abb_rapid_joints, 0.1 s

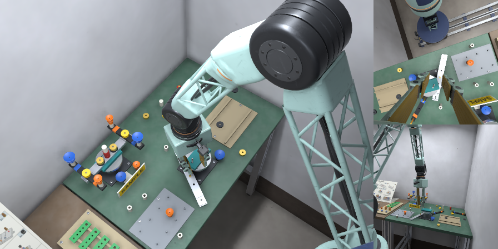R joints 3 27 126 -10 31 31, 593 -58 149, -8 -8 -99, 43 90 -11, 44. Torso joints 151. Base. Camera 240 432 1312, 34 -43 -84, -80 -60 -1
MoveAbsJ [2.8,27.3,126.0,-9.8,31.1,31.5], vmax, fine, tool0;
g_MoveTo 44.2;
Set_torso [150.6];
Set_base [0.0,0.0,0.0];

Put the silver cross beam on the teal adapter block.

MoveAbsJ [1.0,26.7,131.5,-13.5,21.4,41.0], vmax, fine, tool0;
